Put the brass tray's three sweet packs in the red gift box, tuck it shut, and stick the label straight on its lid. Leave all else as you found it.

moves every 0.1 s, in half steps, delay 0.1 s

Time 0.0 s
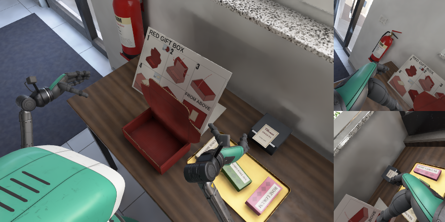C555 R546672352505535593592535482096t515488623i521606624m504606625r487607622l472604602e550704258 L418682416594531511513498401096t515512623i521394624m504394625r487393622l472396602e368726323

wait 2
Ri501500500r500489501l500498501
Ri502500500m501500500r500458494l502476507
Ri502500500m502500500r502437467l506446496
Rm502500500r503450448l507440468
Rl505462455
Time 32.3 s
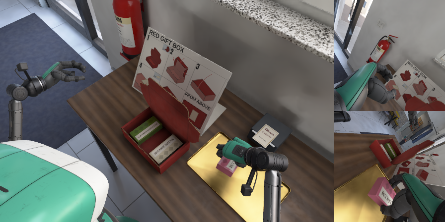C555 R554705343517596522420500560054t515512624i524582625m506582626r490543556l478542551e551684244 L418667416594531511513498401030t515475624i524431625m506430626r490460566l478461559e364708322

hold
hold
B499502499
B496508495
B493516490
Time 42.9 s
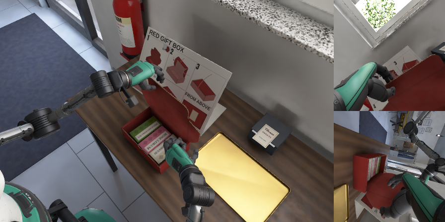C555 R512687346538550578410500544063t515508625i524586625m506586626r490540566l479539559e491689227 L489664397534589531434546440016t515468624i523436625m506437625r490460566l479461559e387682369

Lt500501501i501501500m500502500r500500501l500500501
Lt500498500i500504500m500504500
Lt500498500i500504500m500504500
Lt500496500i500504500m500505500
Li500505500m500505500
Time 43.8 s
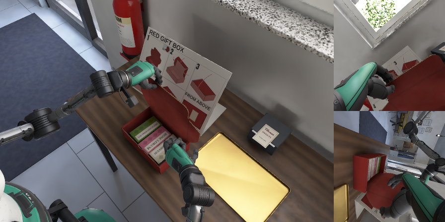C555 R512687346538550578410500544063t515508625i524586625m506586626r490540566l479539559e491689227 L489664397534589531434546440003t515463624i524445625m507446625r490460566l479461560e387682370

Lt500494498i499502499m499503498r500500499l500500499
Lt501489496i499504498m499505497r500500497l501500497
Lt502486495i499506497m499506496
L498500500r500500497l501499497
L486504490508500492500i499506498m500507497r500500497l501499497e472514506
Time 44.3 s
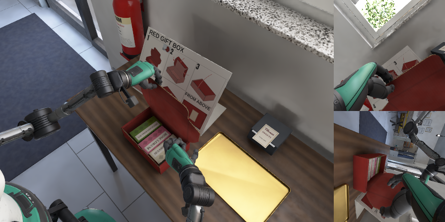C555 R512687346538550578410500544063t515508625i524586625m506586626r490540566l479539559e491689227 L489664397534589531434546440000t515462624i524447625m506447625r490460564l479461558e387682370

L472508478516500482500t501487496i498506498r500500497e448532506
L470518478522498476500t501488496r500500497l500500498
L476528484524498474500
L484540492524498474500i498508497m499509496r500499497l500500498
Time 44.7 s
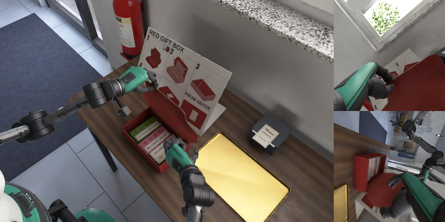C555 R512687346538550578410500544063t515508625i524586625m506586626r490540566l479539559e491689227 L485665393544581539440559446000t516460624i524446625m507446626r490460560l479460554e379688370

L492552500522498478500t500493498i499506498m499507497r500500498
L498556504514500488500t499500500i499504499m499504498r500500501l501500500
L504558508504500498500t499505502i499502499m499502499l500500501
L506550510496500504500t500506502i499503499m500501499
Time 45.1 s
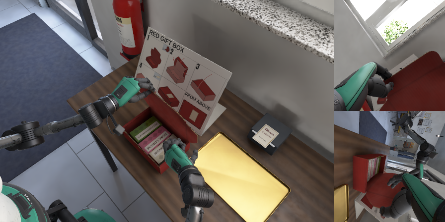C555 R512687346538549578410500544063t515508625i524586625m506586626r490540566l479539559e491689227 L482668391556566550451575456000t517455622i524441627m508443627r491460558l479460553e368696366

L504538506494500506500m500501499
L502544504490500510500t500502500m500501499
L504552506488500512500t500503500i499503499m500500499
L508558510488500512500t500509500i499496499m499494498r500501501l500500502
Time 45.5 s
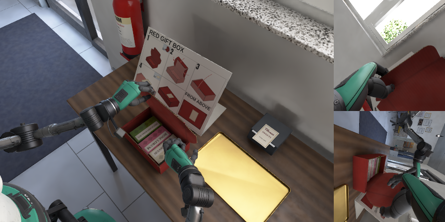C555 R512687346538549578410500544063t515508625i524586625m506586626r490540566l479539559e491689227 L482673390555567550450574455006t516461624i524439627m508440627r490460561l479460554e367697365

L510564510486500512500t499503501i499503498m499501497r500501502
L510568510486502512500t499507500i499503496m498501495r500501503l500500503
L506562506486502510500t499506500i498508496m498507494r500500504
L504554504t500506500i498513495m498513494
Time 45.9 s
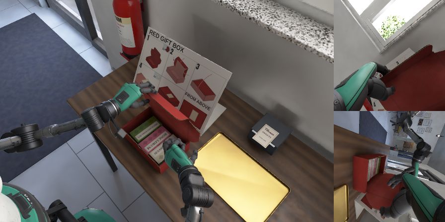C555 R512687346538550578410500544063t515508625i524586625m506586626r490540566l479539559e491689227 L481677391551571548447570452030t515467624i525422627m508422628r491461561l478460556e367698365

L500536502t500506501i499509497m499511497l500500502
L482506488492500510500t500504500i499511497m499514497r500499501e492494510
L462474476490502512500t500505500i499508498m499511498
L456444486494506514500i499507499m499508499l501501501
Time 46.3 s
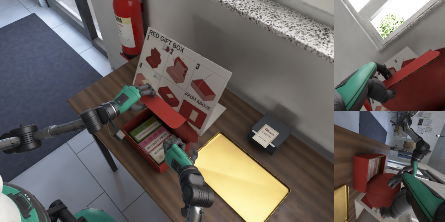C555 R512687346538550578410500544063t515508625i524586625m506586626r490540566l479539559e491689227 L480679389551573546446569451034t515474624i524426624m506424624r490461565l478460558e366698365

L460428502502510512500t500503500i500501501m500502500
L468446512512518510500t500502500i500496502m501497502
L476474518520524508500t500502500i501494502m501494502
L480490520524528508500i501494501m501494502
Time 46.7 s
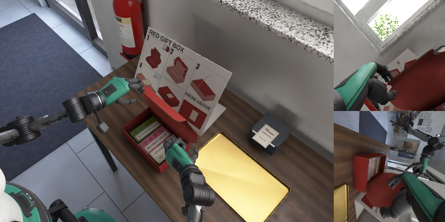C555 R512687346538550578410500544063t515508625i524586625m506586626r490540566l479539559e491689227 L471668388547577543437564456031t515478624i523432624m506433623r491460566l479461559e363693371

L482496522524528508500m500496501
L484498522524528508500t500501500
L484498520524528506500t500502500i500498500m500498500e438460527
L482498518524528506500
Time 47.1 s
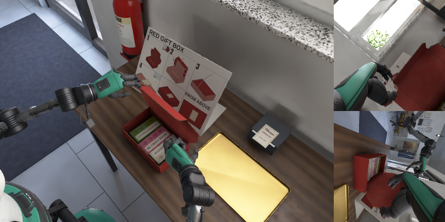C555 R512687346538550578410500544063t515508625i524586625m506586626r490540566l479539559e491689227 L467666393552572547426565482038t515480624i524427625m506427625r491460566l479461559e350688377

L482500518524528508500t500502500m500498500
L486504518524528508500
L488508516524528508500t500502500i500498500m500498500
L490514514522528508500
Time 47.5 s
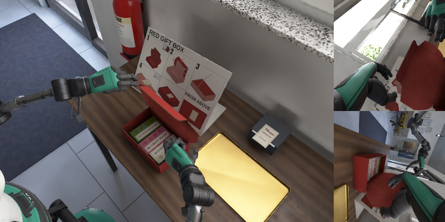C555 R512687346538550578410500544063t515508625i524586625m506586626r490540566l479539559e491689227 L464666397558566548422562510042t515482624i524425625m506425625r491460566l479461559e338678381

L490516512522528506500t500502500i500498500m500498500
L492520508524528506500
L494524508524528508500t500502500i500498500m500498500
L496524508524528508500
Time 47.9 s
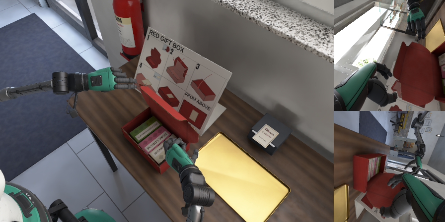C555 R512687346538550578410500544063t515508625i524586625m506586626r490540566l479539559e491689227 L462670399564560547424554536046t514484624i524423625m506422625r491460566l479461559e330668384

L496524506522528508500
L494526506522526508500t501502500i500498500m500498500
L494526506522528506500
L496526506524530506500t500503500i500497500m500498500
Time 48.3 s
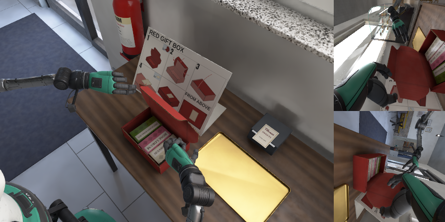C555 R512687346538550578410500544063t515508625i524586625m506586626r490540566l479539559e491689227 L461675402569556545430541558049t515485624i524421625m506421625r491460566l479461559e328659386

L496526506524530506500t500502500i500499500
L496526506524528506500t500503500i500498500m500498500
L496526508526528506500t500501500
L496524508526528506500t500502500i500497500m500497500
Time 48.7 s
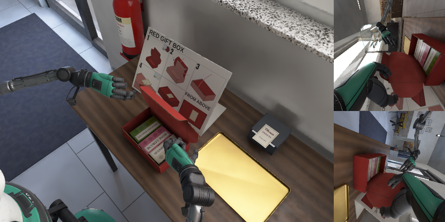C555 R512687346538550578410500544063t515508625i524586625m506586626r490540566l479539559e491689227 L460680403575553540440528575054t515488624i524419625m506419625r491460566l479461559e330665385

L494524508524528508500i500499500m500499500
L494528508524528508500t500503500i500497500m500497500
L496526510524526508500m500498500
L498518506516516506500
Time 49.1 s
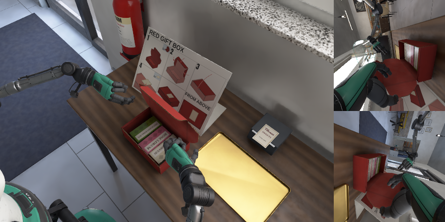C555 R512687346538550578410500544063t515508625i524586625m506586626r490540566l479539559e491689227 L459686405580550532459508591059t515490624i524416625m506416625r491460566l479461559e335668385

L498506502506506502500
hold
hold
R518506524500496500500 L524510516500502500500
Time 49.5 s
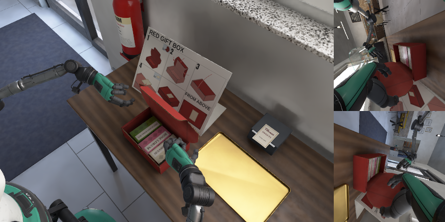C555 R512687346538550578410500544063t515508625i524586625m506586626r490540566l479539559e491689227 L459689406582550530466500594062t515491624i524415625m506415625r491460566l479461559e336669385

R536514548500492500500 L548518532500504500500
R539516562500490500500 L564520533500506500500
R529512562 L564516523
R506506550500506500500 L550508500500492500500
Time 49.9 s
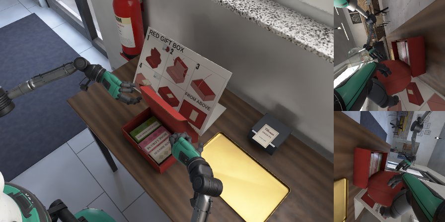C555 R517689353535550579408500540063t515508625i524586625m506586626r490540566l479539559e493690237 L465691410582550528468500595062t515492624i524415625m506415625r491460566l479461559e348671386

R484500534500518500500 L530502482500480502500e502494502
R474498518500528500500 L514498476500470502500e476488504
R476498506500534500500 L504500478500464500500e466484506
R476500502500536500500t499502500m500499499 L502502478500462500500
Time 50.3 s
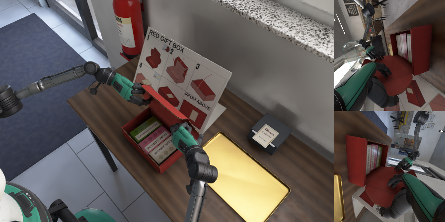C555 R518690363543550575413500549066t516506624i524586625m506586626r490540566l479539559e493691243 L475693409578551537457500590063t515493624i524415625m507415625r491460566l479461559e351670386

R474500502500536500500t500509500i500497500m500497499r500500499l500500499 L502504480500462502500t500497500i500502500
R472502502500536500500t500517500i499494500m500494499r500500497l500500498 L500504478500462500500t501495501i500501501
R470500502502536500500t501524499i499491500m500491499l501500497 L500504474500464500500t501493501i500503501m500502501
R462500502502530500500t501528497i499490499m500491498r500500497 L500502466500472498500t502485500i499506500m500505500r500500498l500499498
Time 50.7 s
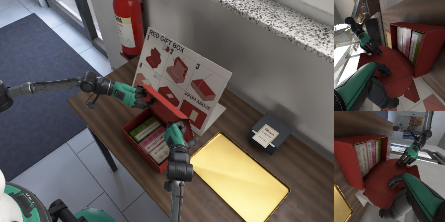C555 R514691363561550561429501570063t515505624i524583625m506583625r490540565l479539558e490694241 L475694406565550557435499576066t513496624i524416625m507415625r491460566l479461559e346665388

R458500504500522500500t501518498i500496499m500496499r500500497l501501497 L500502462500478498500t503474498i499511499m500510498r500500497l500500497
R462502504500510500500t500494500i501504500m500504501r500500502l500500502 L500502464t504464495i499514498m499514497
R466500504500498500500t500490502i501503501m500503502r500501503l500500502 L504500468500500500500t503473496i499509499m499509498r500500497l501500497
R470498508t500491501l500499502e488508510 L512498472500504500500t500507501i501495501m500497502r500500502l500500502
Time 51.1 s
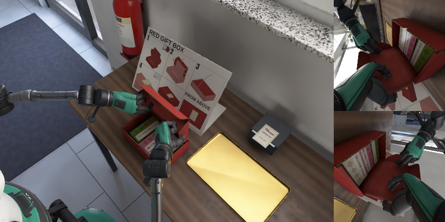C555 R507691363570550551441500580040t515521623i523577625m506577624r490540562l479539556e484699244 L474694399556550566424500565036t515477623i523427625m506425623r491460563l479461557e346669386

R478496510500498502500t500499500r500500502l500500502 L514496476498504500500t499516502i501494501m501495502
R486488490500504514500t500508500i500499500 L490488486486498502500t498518502i501494501m501494502
R496476462498508528500t500515499i500497499m500497499r500500499l500501499 L462476498472492504500t499509500m500498500r499500502l500500502
R502470454496512536500t501521498i499493499m500494499r500500497l500500497 L452470506466488506500m500499500l500500501
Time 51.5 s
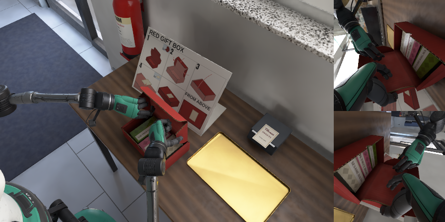C555 R503690364567553552440498580053t515510625i524578626m506578625r490540566l479539559e483701246 L475693394557553563425502566048t515487625i524424625m507424625r491460565l479461559e347669386

R504470458496514538500t501519497i499493499m500493499l501500497 L460470508464488506500t500498500i500501500
R506470466496514538500t500496500i500502501m500501501r500500502l500500502 L468472510464488506500t500490500i500503500m500502500r500499499l500500499
R510472472496512536500t499489501i501504501m500503501r500500502l500500502 L474474510462488506500t501484498i499506499m500505499r500500497l501500497
R512474476496512536500m500504501r500500502 L476472512462488506500t500497500i500499500m500500501r500500501l501500500
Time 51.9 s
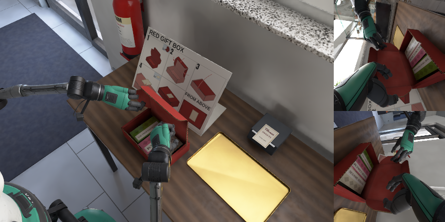C555 R503685355555570545450484585029t516529623i523572625m506573624r490540564l479539557e484700245 L466688395549570551419515557048t515487625i524424626m507423625r490460566l478461559e341665387

R512474478496512538500m500501500r500500501l500500501 L478474512464488506500t500501500i500498500m500499501r500500501l500500501
R514476480496512536500 L480476512464488506500
R516480482494514536500 L484480514464488506500
R518482486496514536500e504496524 L486482518464488506500
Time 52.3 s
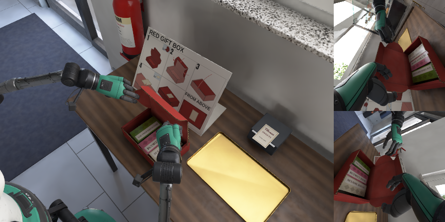C555 R505680350537584539463474589043t515518624i524576626m506576625r490540566l479539559e485698247 L461683398542584534413526543043t515482624i524424625m506424626r490460566l478461559e339662388

R520486490496512536500t500501500 L490486520464488506500i500501500m500501500
R522490492496512536500 L492490522464488506500
R526492492496512536500i500499500 L496490524464490506500
R528494496496512536500m500499500 L498494526464490506500t500499500
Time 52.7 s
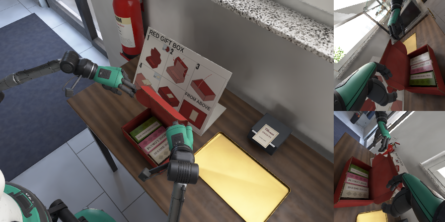C555 R508677347516593534480469593043t515518624i524576626m506576625r490540566l479539559e486697252 L458680401536592514409531527042t515482624i524425625m506425626r490460566l478461559e340661388

R528498498496512536500t500501500 L500496528464488506500
R530498500496514536500 L500498530464488506500
R530500500496514536500i500499500m500499500 L502498528464488506500t500499500i500501500m500501500
R530500500496512536500 L502500528464488506500
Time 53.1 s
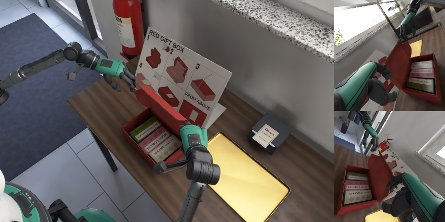C555 R513677346493595531497468595041t515519624i524575626m506575625r490540566l479539559e488695256 L458680406531595491406532510041t515481624i524425625m506425626r490460566l478461559e344662389

R526502500496512536500t500501500m500499500 L504500528464488506500
R526502502496512536500 L506504526464488506500
R524506506496512536500 L508506524464488506500t500499500i500501500m500501500e528494502
R522508510498514536500 L510508520464488506500
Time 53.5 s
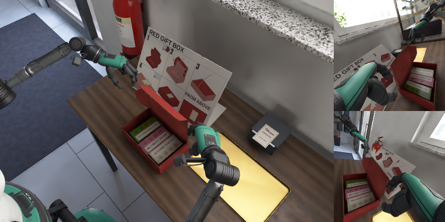C555 R518677346470590531514472595039t515520624i524574626m506574625r490540566l479539559e489693259 L459680412529590468404528493040t515481624i524426625m506426626r490460566l478461559e350662389

R520510512498514536500t500501500i500499500m500499500 L512508520464488506500
R518510512496512536500t500504500i500497500m500498500r500500499 L514512516464488506500
R516512516496512536500t500501500i500499500m500499500r499500500 L518512514464488506500t500499500
R514516518496512536500 L520514512464488506500
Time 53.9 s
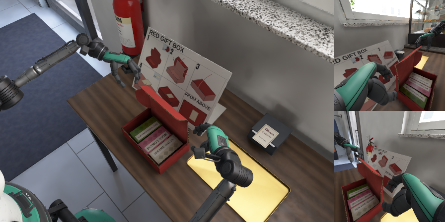C555 R522679349450580533530480593037t515521624i524573626m506573625r490540566l479539559e489692263 L461682415529580447404519478038t515480624i523427625m506427625r490460566l478461559e357662389

R514516520496512536500r500500501 L520514512464488506500t500499500i500501500m500501500
R512516520496514534500 L520516512464488506500t500497500i500502500m500502500
R510516518496514534500 L520516510466488506500t500499500i500501500m500501500
R506510512498508522500 L514510504478492504500
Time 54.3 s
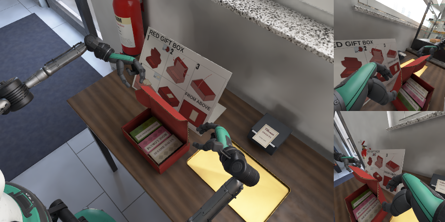C555 R525682353433565536542493591037t515521624i524573626m506573625r490540566l478539560e488691267 L466685417531564430407507465036t515479624i523428625m506428625r490460566l478461559e367663387

hold
hold
L498500500
hold
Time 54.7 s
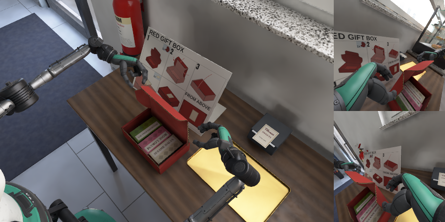C555 R525683355428558538545498589037t515521624i524573626m506573625r490540566l478539560e488691269 L467686418533558425408502461035t515478624i523428625m506428625r490460566l478461559e370663386

hold
hold
R482504520500502502500 L520502480
R466508538498504502500 L538504462
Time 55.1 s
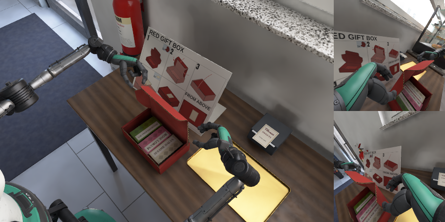C555 R525683355428558538546498589037t515521624i524573626m506573625r490540566l478539560e488691268 L467686418533558425408502461035t515478624i523428625m506428625r490460566l478461559e370663386

R458508542 L542506454
R460506532500502500500 L534506458
R460506516502502498500 L520506460
R460508498504502494500t501501500 L502506460504500498500e468514504
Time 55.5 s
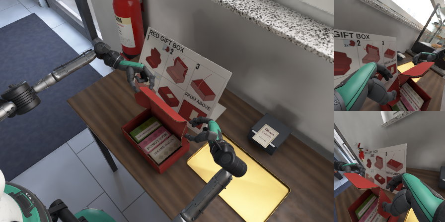C555 R518684363429558539547499588037t514520624i524573626m506573625r490540566l478539560e484694271 L475687409532558425408502462036t515479624i523428625m506428625r490460566l478461559e371665385

R462510484508500492500 L484508464508500494500e446518506
R464514476510500492500t502501501 L470514466508500490500e436526503
R464518474510500490500e460538472 L466518468508498488500
R466520472510500488500 L468520470510498488500t502500500
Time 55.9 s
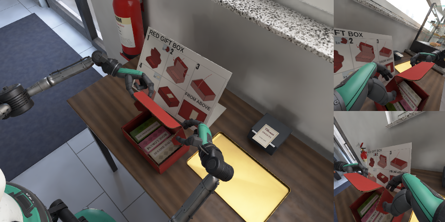C555 R511687361431560542548493588036t514521624i524573626m506573625r490540566l478539560e478701266 L474689402534560427408506462036t514479624i523428625m506428625r490460566l478461559e362670386

R468524472512500488500t503500500 L470524470512500488500
R470528474512500488500i500499500 L470530472512500488500
R474532476512500488500m500499500 L472534474510500486500t503499501
R476536478510500488500t503501500e468522454 L476538478510502486500
